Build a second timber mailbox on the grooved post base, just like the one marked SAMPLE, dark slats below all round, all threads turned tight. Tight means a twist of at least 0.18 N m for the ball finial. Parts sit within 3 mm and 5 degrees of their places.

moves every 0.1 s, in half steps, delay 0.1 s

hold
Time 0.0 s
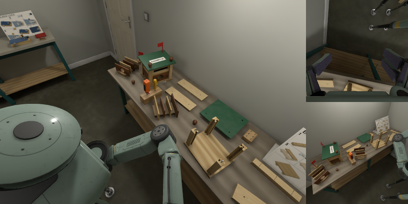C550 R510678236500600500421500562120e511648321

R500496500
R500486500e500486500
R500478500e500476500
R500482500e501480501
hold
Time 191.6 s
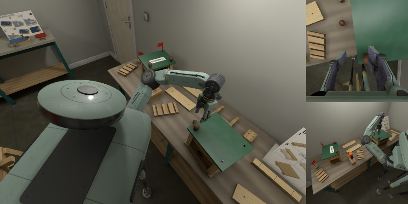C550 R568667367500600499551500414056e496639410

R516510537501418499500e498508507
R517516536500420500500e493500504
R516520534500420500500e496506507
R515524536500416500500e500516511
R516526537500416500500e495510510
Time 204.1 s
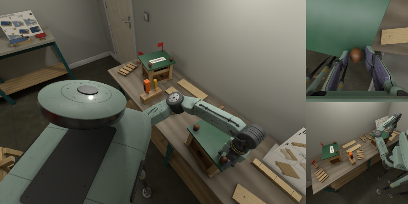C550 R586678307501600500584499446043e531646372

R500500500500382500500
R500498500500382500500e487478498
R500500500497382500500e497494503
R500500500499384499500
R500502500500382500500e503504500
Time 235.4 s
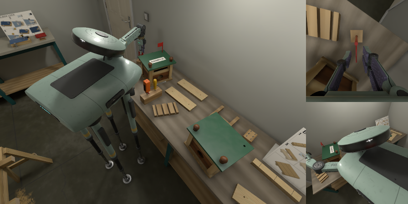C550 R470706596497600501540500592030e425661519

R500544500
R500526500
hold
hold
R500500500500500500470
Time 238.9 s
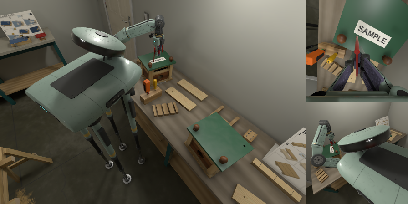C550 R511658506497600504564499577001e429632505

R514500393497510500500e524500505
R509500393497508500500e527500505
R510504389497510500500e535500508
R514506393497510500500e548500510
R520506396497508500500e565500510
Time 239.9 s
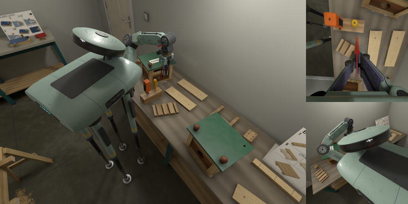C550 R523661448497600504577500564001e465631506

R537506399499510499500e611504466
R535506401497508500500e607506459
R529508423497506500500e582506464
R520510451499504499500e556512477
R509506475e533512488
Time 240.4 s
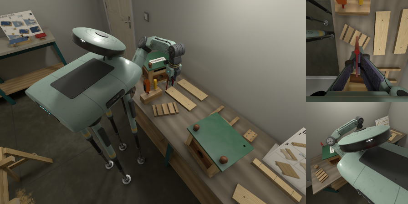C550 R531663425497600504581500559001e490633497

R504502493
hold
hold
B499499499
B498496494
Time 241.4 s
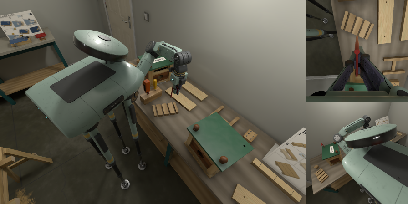C550 R538663401498600503587500549001e507633477

B478468435
B475465430
B474464428
B474464426
B474464426
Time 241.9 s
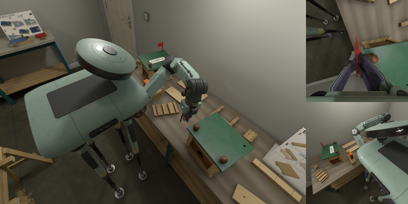C550 R544663346499600504597500524001e534633428

B475465429
B477468434
B480471441
B483475449
B486479458
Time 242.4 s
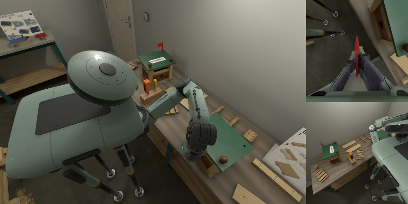C550 R536663298500600504600500500001e546633380

B489484468
B493490481
hold
hold
hold
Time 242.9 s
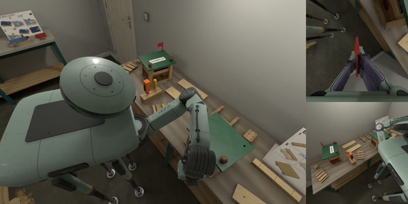C550 R532663285500600504600500494001e547633366

hold
hold
hold
hold
R512498516500482500500e510518510
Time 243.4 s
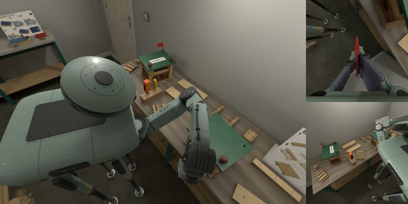C550 R532663285500600504600500494001e547633366

R525498535500460500500e506522530
R540498553499440501500
R546496564500428500500
R550494568500420500500e478510567
R550494568499420499500e476512562
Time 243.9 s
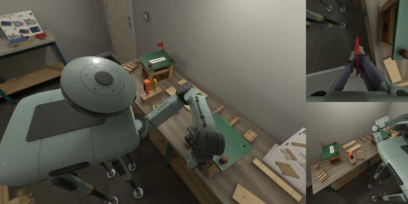C550 R543662300498600502587501549001e544637381

R552496569501420499500e459498564
R549496569501420499500e447486561
R549494569501420499500
R552496569501418499500e466506546
R552496567499420499500e473510539
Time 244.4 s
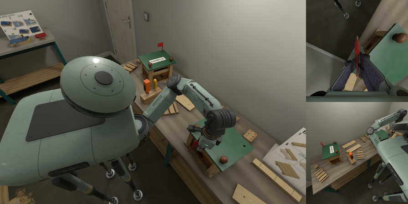C550 R557661319497600500528500596001e532637397

R553496568500420497500
R553494568501420499500e461492529
R554496559501420499500e481504518
R564498541501418499500e493496501
R574498520501418499500e516498485
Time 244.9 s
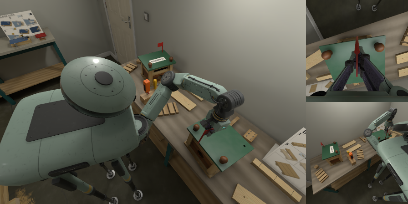C550 R572660335498600498453500588001e526636403

R581498504501420499500e529494470
R586500495503420497500e541502462
R587500492503420497500e538498456
R588500491500420497500e541502453
R588500491502420496500e545508449
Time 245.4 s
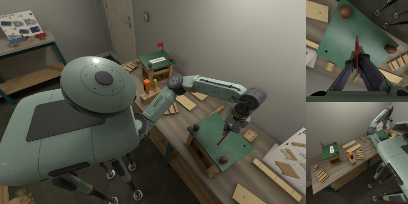C550 R595660335498600499405499530001e536636392

R587502492503420497500e540502443
R587500492501420499500e534494434
R582498491502424496500e532494432
R563502490502442496500
R544502494500458497500
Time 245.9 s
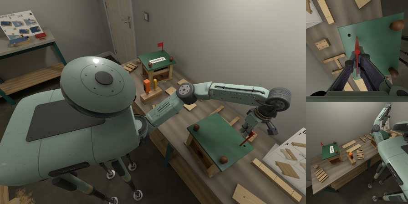C550 R617660334499600500407499462001e546637375

R523502495501478499500
hold
hold
hold
R500500500
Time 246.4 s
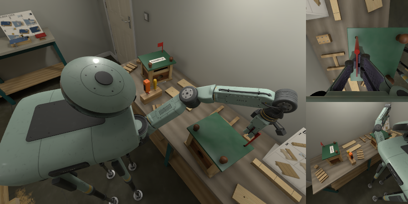C550 R620660333500600500412500453001e548637372

hold
hold
R501500501
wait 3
R499506501
R498512504
R500518503
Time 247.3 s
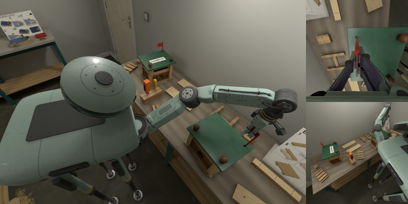C550 R620661334500600500412500453001e547637373

R500520500
R500522500
R500522500
R500522500
R500524500
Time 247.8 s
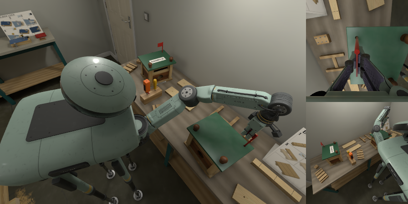C550 R620667334500600500412500453001e548640377

R500524500e497504511
R500522500
R500512500
hold
hold
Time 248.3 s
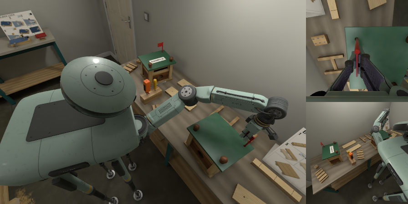C550 R620672334500600500412500453001e547641379

R500502500500500500520
hold
hold
hold
hold
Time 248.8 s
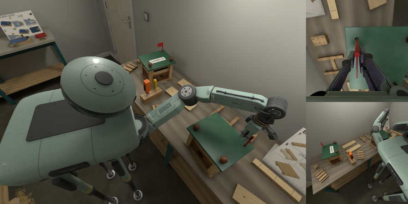C550 R620672334500600500412500453020e547641379

hold
R500498503
R493490515
R484482532
R475474546
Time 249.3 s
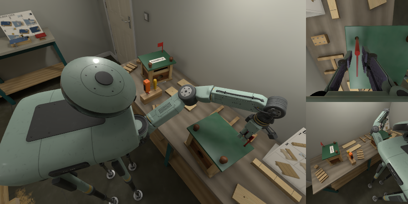C550 R619671336500600500412500453026e546640382

R470472553500498500540
R466470551504500496540e458476540
R461472546507500490540
R452470534512500483540e446480548
R447470531518500478540e445488552
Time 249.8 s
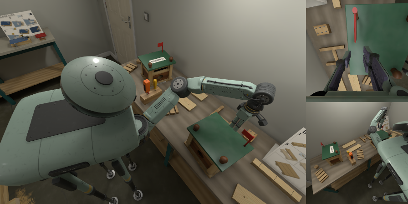C550 R609663349506600504412507453041e533635394

R447472528519500476535e448492547
R447474525518500478500e449494542
R460480519513500482500e461496529
R474488513509498489500e473498518
R487494507504498496500e488498508
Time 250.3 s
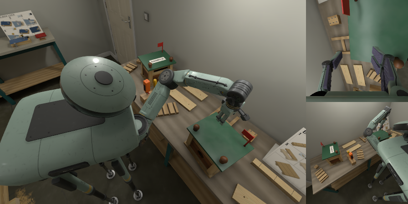C550 R596656356527595519416532456081e521633404

hold
R500500500
hold
hold
hold
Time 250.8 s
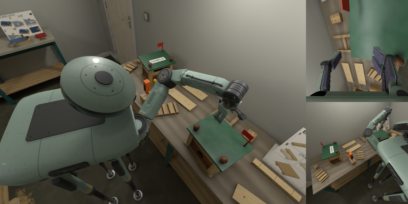C550 R595656356527594520417533456081e521633404

hold
hold
hold
hold
hold
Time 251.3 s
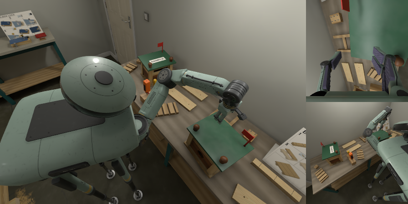C550 R595656356527594520417533456081e521633404

hold
hold
hold
hold
hold
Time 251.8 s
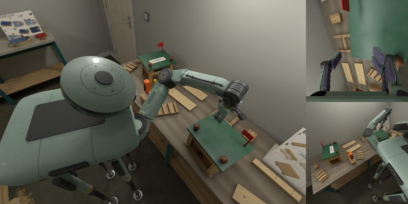C550 R595656356527594520417533456081e521633404

done
